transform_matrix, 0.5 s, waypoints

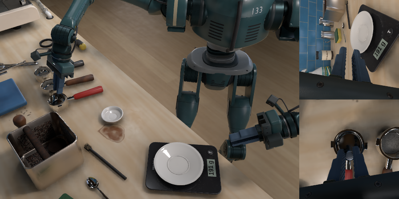R 349 -620 78, 26 -22 -94, -65 -76 0, 15. L 550 -11 138, 18 -91 -37, -7 36 -93, 12. Camera 1045 -171 750, -71 -11 -70, -14 99 -1
right matrix: 0.715 -0.648 0.262 0.349 -0.608 -0.762 -0.224 -0.620 0.344 0.001 -0.939 0.078; gripper: 0.015
left matrix: -0.982 -0.066 0.177 0.550 -0.189 0.360 -0.914 -0.011 -0.003 -0.931 -0.366 0.138; gripper: 0.012

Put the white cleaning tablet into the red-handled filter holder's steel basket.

right matrix: 0.717 -0.646 0.262 0.353 -0.604 -0.764 -0.228 -0.623 0.347 0.006 -0.938 0.060; gripper: 0.012
left matrix: -0.982 -0.068 0.176 0.550 -0.189 0.360 -0.914 -0.011 -0.002 -0.930 -0.366 0.138
